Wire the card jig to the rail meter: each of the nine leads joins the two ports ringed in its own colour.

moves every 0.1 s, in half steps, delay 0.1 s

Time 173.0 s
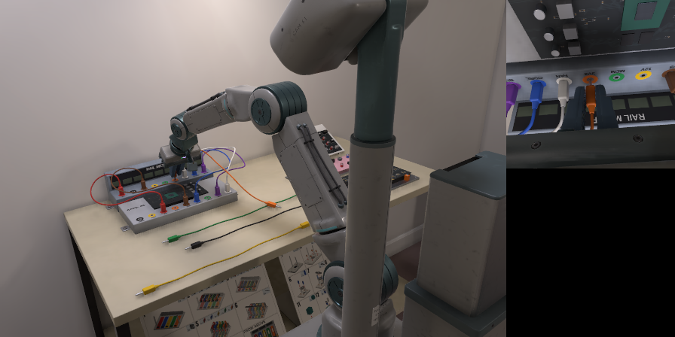C523 R435625546468581549417500444011e513553458

R498534503
R496536507
R498532503
R499530502
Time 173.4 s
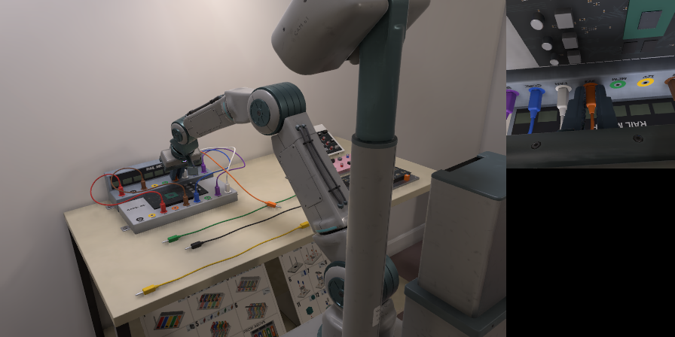C523 R435628546467581549417500444011e512554458

R500522500
R500512500
R501506498
R503500499
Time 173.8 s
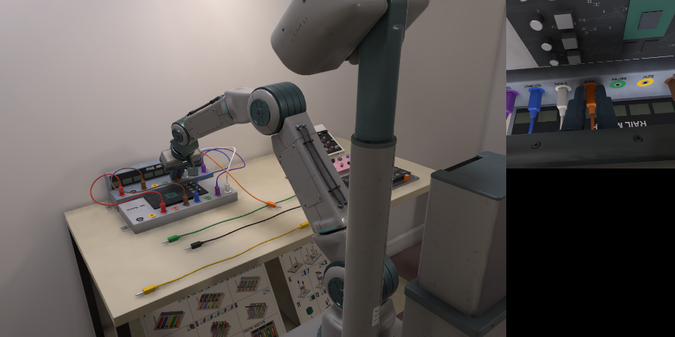C523 R435628546467580550417500444011e512554458

hold
hold
R503498499498500499511
hold
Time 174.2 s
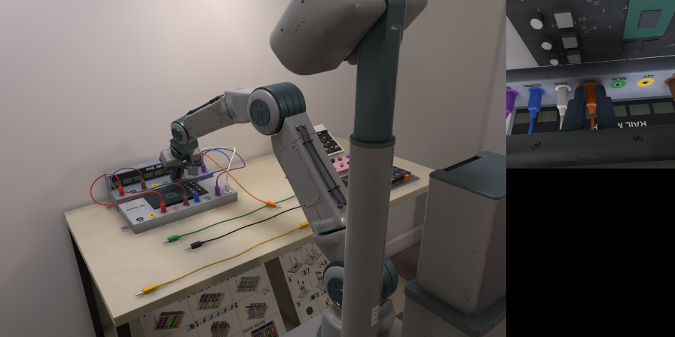C523 R435628547467581549417500444011e512554458

hold
hold
R501496498
R506480490497498498500
